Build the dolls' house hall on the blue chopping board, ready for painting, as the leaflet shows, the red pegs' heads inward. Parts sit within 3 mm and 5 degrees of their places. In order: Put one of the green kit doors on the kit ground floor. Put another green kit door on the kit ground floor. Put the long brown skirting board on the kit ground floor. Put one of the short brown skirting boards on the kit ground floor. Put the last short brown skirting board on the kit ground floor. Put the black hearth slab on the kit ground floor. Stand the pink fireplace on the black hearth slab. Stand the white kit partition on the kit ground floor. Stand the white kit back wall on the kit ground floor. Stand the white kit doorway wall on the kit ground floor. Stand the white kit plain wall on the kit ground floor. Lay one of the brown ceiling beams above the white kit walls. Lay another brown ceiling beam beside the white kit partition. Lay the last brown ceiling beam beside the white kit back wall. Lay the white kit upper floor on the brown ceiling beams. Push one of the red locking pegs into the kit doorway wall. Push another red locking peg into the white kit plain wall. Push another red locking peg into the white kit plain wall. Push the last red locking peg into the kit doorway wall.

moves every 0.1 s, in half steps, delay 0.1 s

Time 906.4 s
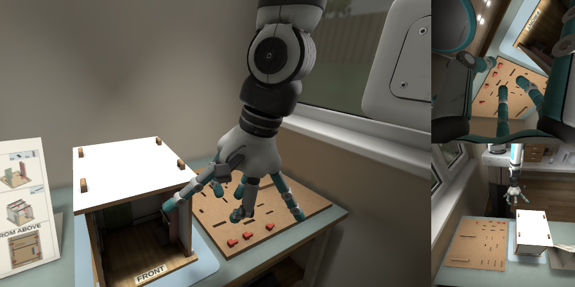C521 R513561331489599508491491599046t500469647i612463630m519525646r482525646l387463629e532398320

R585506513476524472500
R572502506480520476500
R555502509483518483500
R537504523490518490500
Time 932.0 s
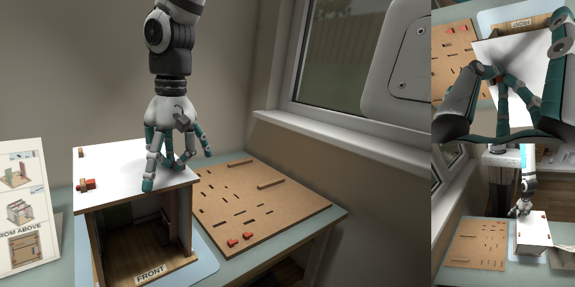C521 R477555355500600500416500554009t500486645i597468641m504507643r491512646l409470644e525407325

R504500501500506500500i498501501m499500499
R504498501500508500500i499500500
R504498501500510500500t500508496i499500500m498498498r505490494
R504498501500508500500i498500501m497498498
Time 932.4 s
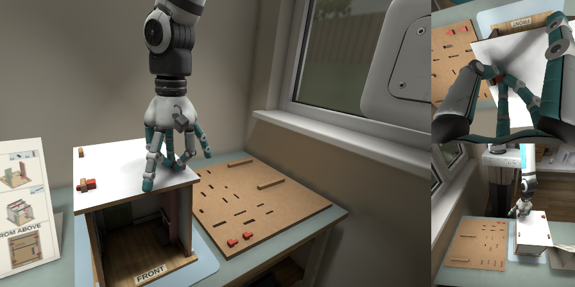C521 R477555355500600500418500557009t500486645i593470644m504508643r491512646l410471645e525407325

Rt500509495i497501501m497497498r505489493
R502498500
hold
Rr505489494
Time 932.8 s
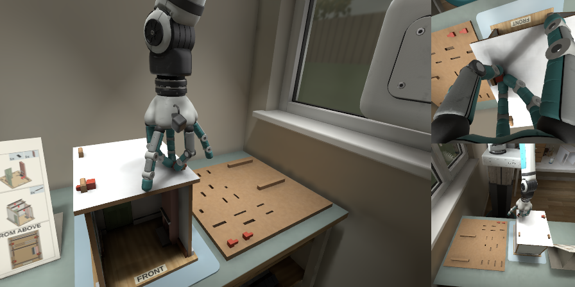C521 R477555355500600500420500560008t500486645i590471645m504507643r491512645l411471645e525407325

Rt500504498m499499499r503494497
Rt500501500m500501500r501500500
R502496498t500499500r500501500
Rm500501500
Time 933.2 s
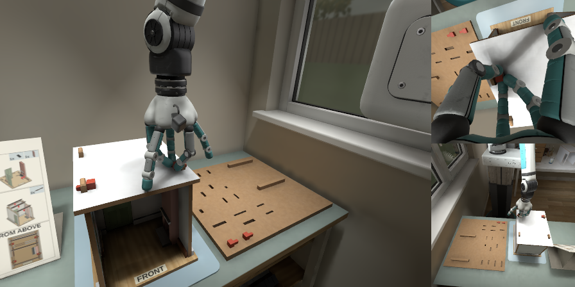C521 R477555355500600500420500560010t500485646i589471645m505508643r491513646l411471645e525407325

R502496498t500499499m501501500r499500499
R504496499m501501500r499501499
Rt500497500m502502500r498502500
Rt500498500
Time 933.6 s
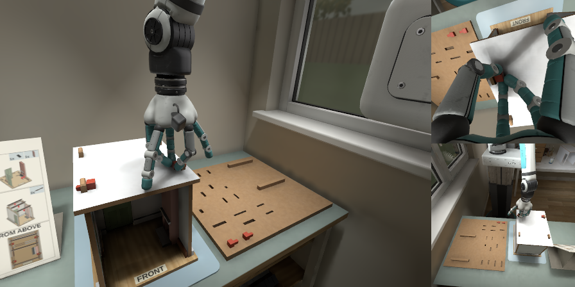C521 R477554355500600500420500559013t500484645i589471645m505509643r490514646l411471645e525406325

Ri508497496m503504501l492498496
Rt500498501i515495491m504505503l487496492
Ri516495490m504505503l487496492
Ri514496490m503504502l488496491
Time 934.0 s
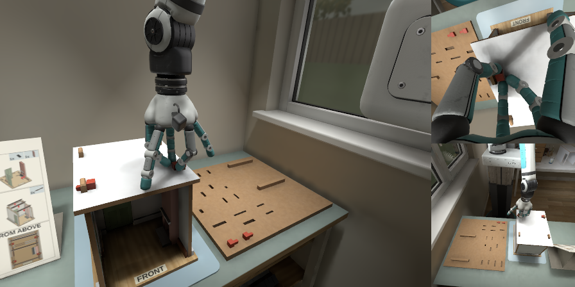C521 R477554355500600500420500560020t500481646i599468639m509513645r489515646l402468640e525406325

Ri509497493r499501501l489496491
R502488500t500498501i506498495m502502501r499502501l491497493
R502472500i504499497m502502501
R508460499
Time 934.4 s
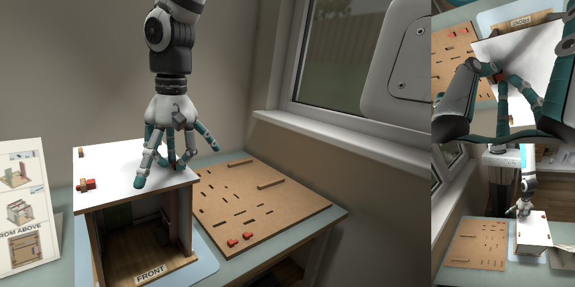C521 R477553355500600500420500559024t500480646i610464631m511516646r488516647l390464632e526406325

R516454503l499500499
R535466510
R559486520
R581512522
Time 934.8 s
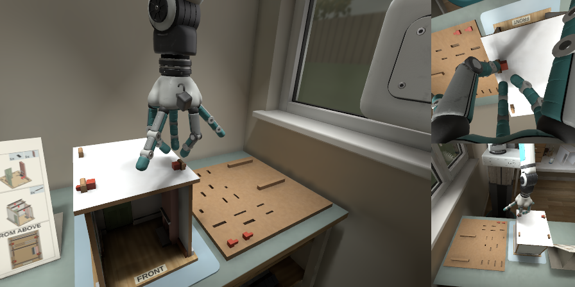C521 R482545357500600500420500559027t500479647i612464630m512517647r488517647l387464629e533399324

R599536517
R606560500
R598578482
R575596476
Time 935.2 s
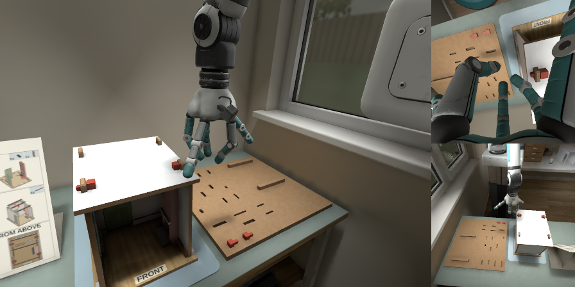C521 R500553360500600500420500560027t500479647i612464630m512517647r488517647l387464629e536400329

R548610482
R526622488
R513628496
R506620499
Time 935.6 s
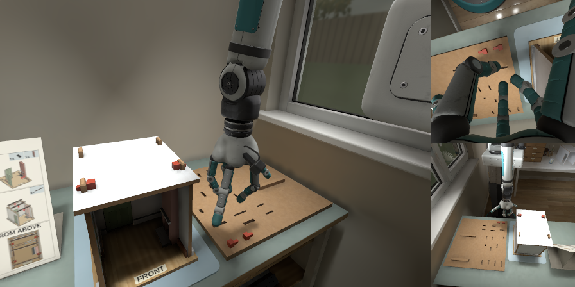C521 R512577356500600500420500559027t500479647i612464630m512517647r488517647l387464629e529415340

R502606498502498502500
R502584498
R502558498
R502530498
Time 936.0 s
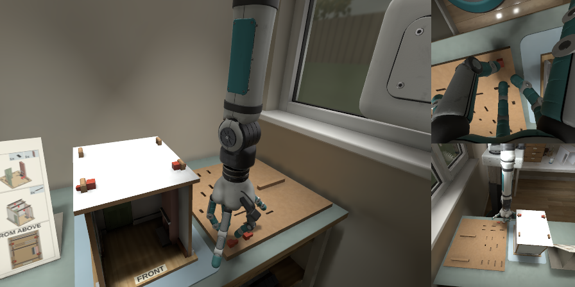C521 R512601356500600500419500559027t500479647i612464630m512517647r488517647l387464629e522437347

R502510500
hold
R502498498
hold
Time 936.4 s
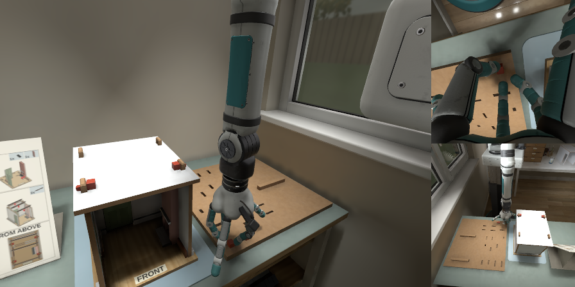C521 R512605356500600500419500559027t500479647i612464630m512517647r488517647l387464629e521441348

hold
R502508500
R504520499500502500500
R504524499
R502522500
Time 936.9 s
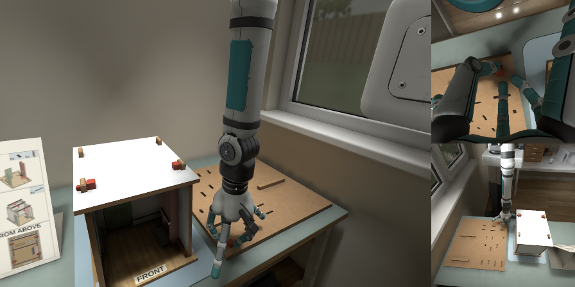C521 R512607356500600500419500559027t500479647i612464630m512517647r488517647l387464629e520443348

R502512498
R502502498
hold
hold
